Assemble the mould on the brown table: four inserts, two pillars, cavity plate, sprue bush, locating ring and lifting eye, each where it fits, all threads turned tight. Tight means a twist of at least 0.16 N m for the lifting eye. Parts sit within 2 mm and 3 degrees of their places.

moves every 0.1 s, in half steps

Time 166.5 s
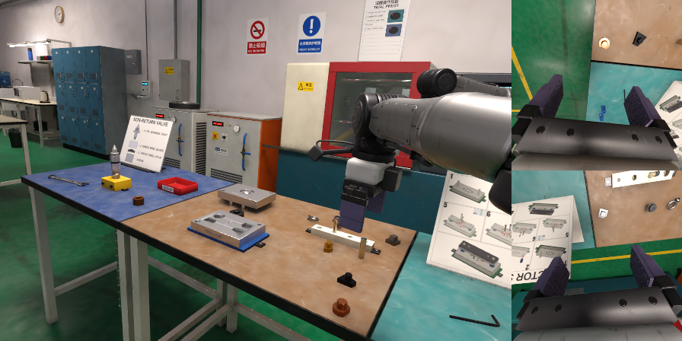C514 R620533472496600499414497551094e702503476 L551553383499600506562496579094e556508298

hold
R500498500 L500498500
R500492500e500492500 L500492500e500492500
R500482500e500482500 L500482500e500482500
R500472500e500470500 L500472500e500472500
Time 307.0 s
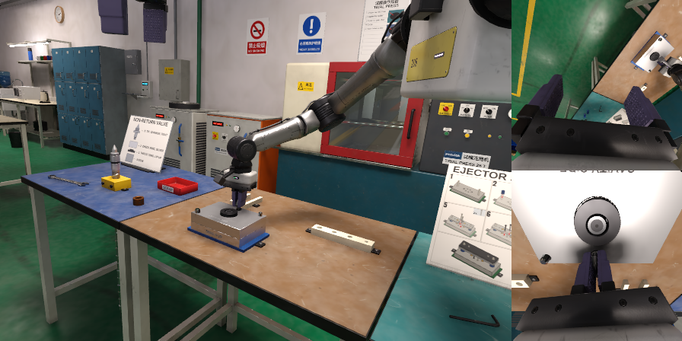C514 R491589489500600500409500541008e561515521 L452482385497600505524496597094e491437310

R500500500500516500500
R500500500500530500500
R500500500500538500500
R500500500500494500500
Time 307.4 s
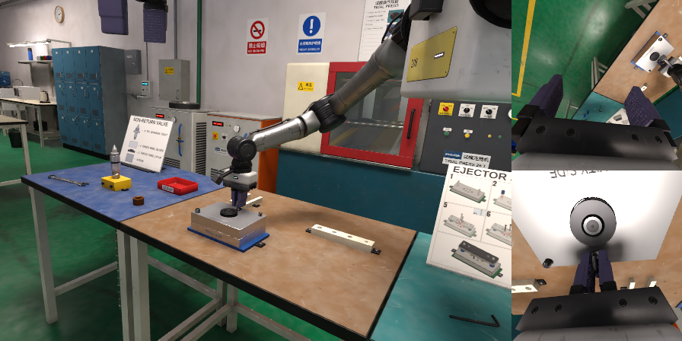C514 R491589489500600500415500552011e562516520 L452482385497600505524496597094e491437310

hold
hold
hold
hold
R500500500500504500532
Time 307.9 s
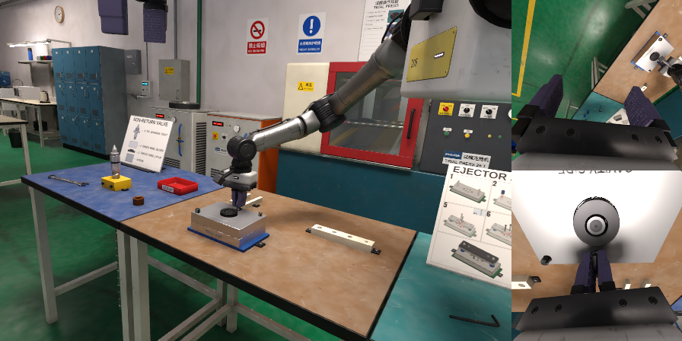C514 R491589489500600500410500543008e561515521 L452482385497600505524496597094e491437310

hold
hold
hold
hold
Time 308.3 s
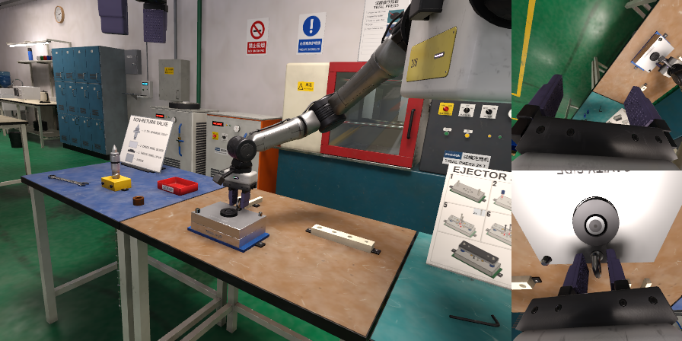C514 R491589489500600500410500544035e561515521 L452482385497600505524496597094e491437310

R500500500500502500500
hold
hold
R500496500
R500478500
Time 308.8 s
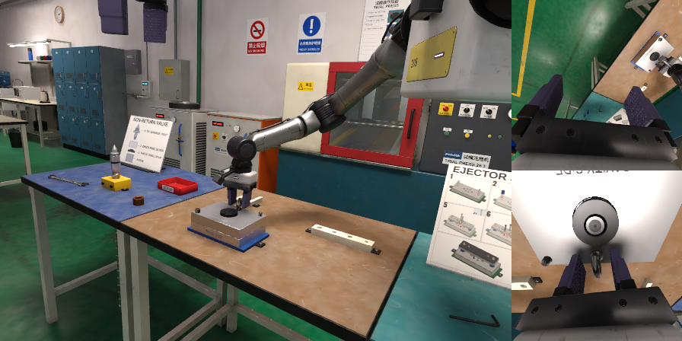C514 R491589489500600500411500545040e561515521 L452482385497600505524496597094e491437310

R502458500502500502540
R506436499505500513540
R513426495507500523540
R521430492512500536540e546468542
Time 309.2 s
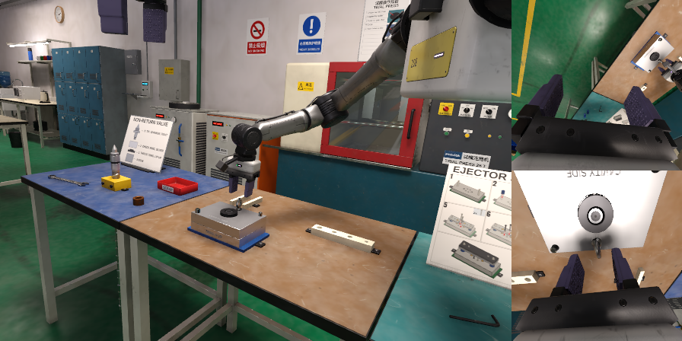C514 R493577488492600503411491545049e566511526 L451482385497600505524496597094e491437310

R527438491517500546540e556474539
R532444488518500550536e569494526
R530446487516500550500e575514513
R525450489515500546500e570520502
